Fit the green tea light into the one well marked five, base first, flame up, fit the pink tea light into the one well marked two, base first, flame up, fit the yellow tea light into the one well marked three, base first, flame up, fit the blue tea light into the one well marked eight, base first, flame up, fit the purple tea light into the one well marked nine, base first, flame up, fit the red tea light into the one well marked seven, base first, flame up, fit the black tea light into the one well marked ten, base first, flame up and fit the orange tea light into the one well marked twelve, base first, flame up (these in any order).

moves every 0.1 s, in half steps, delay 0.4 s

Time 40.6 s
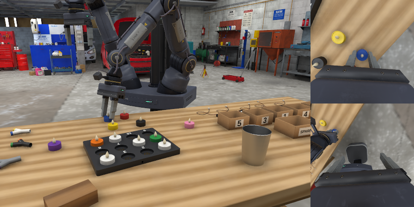C516 R418507498500600500410500543110e419448577 L453576458485596478419500558035e511463494

L515456411500496500500
L517480394500496500500
L518496387500496500500
L519498386499496501500e507546444
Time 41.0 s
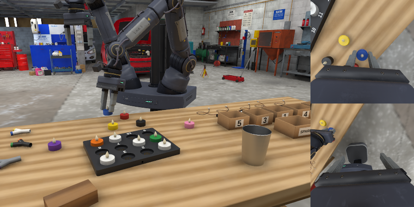C516 R418507499500600500410500543110e419448577 L453567453485596478419500558035e516461495

L520498389499496501500
L521498387499496501500
L518498387
L518498387499496499500
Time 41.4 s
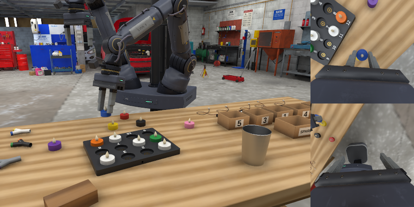C516 R418507498500600500410500543110e419448577 L456563432485596478417500556035e519466487

L518500390499496499500
L516504396497496500500
L514514413499496501500
L511522437
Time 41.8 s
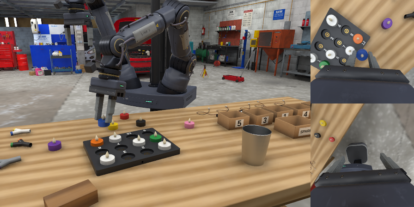C516 R418507498500600500410500543110e419448577 L460563408485596478416500554035e519477477

L507524468
L502520489
L500510500
L500504503
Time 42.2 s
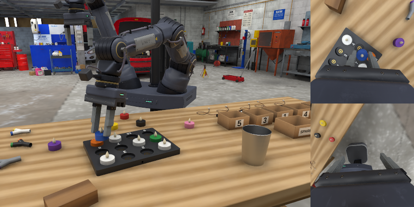C516 R418507498500600500410500543110e419448577 L462565389486596478414500551035e514494468

hold
hold
L501508501
L500516503
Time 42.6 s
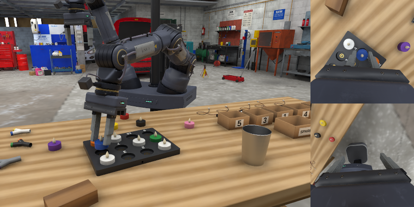C516 R418507498500600500410500543110e419448577 L463569386486596477414500551035e512501466

L500520503
L501516501
L501514501
L501512501
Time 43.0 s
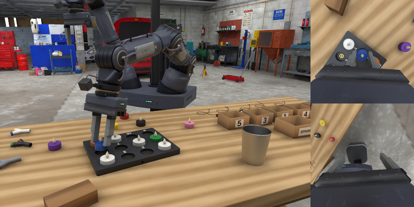C516 R418507498500600500410500543110e419448577 L463570386486596477414500551035e512501466

L500508503
hold
hold
L502500504500500500514
